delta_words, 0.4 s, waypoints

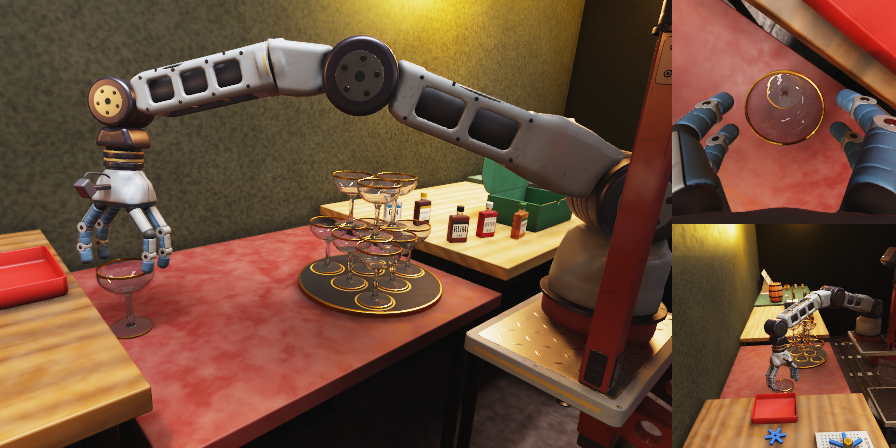R -342 279 687, -3 99 -12, -96 1 26, 99, tips 18 -57 147, 18 59 147, -18 58 147, -18 -58 147. Camera 412, 1 28 96, 100 -5 0

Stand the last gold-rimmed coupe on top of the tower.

R down 23 close 26t500510500i500482500m500482500r500519500
